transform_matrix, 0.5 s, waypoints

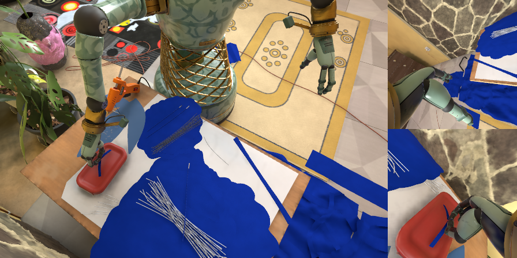R 371 -444 50, 0 1 -100, 71 -70 -1, 0, tips 14 32 91, 17 43 91, 5 38 55. L 428 194 267, 0 0 -100, -100 0 0, 81, tips 13 10 103, 18 -89 104, 3 -89 105. Camera 803 -272 785, -51 17 -84, 31 95 0
right matrix: 0.704 0.711 -0.003 0.371 0.711 -0.704 0.008 -0.444 0.004 -0.008 -1.000 0.050; gripper: 0.000; thumb: 0.014 0.032 0.091; index: 0.017 0.043 0.091; middle: 0.005 0.038 0.055
left matrix: 0.000 -1.000 -0.002 0.428 -1.000 0.000 0.001 0.194 -0.001 0.002 -1.000 0.267; gripper: 0.081; thumb: 0.013 0.010 0.103; index: 0.018 -0.089 0.104; middle: 0.003 -0.089 0.105

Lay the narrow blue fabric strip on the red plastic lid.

right matrix: 0.709 0.705 0.004 0.369 0.705 -0.709 0.001 -0.454 0.004 0.003 -1.000 0.028; thumb: 0.015 0.036 0.089; index: 0.017 0.039 0.090; middle: 0.005 0.037 0.055
left matrix: 0.000 -1.000 -0.002 0.428 -1.000 0.000 0.002 0.194 -0.002 0.002 -1.000 0.267
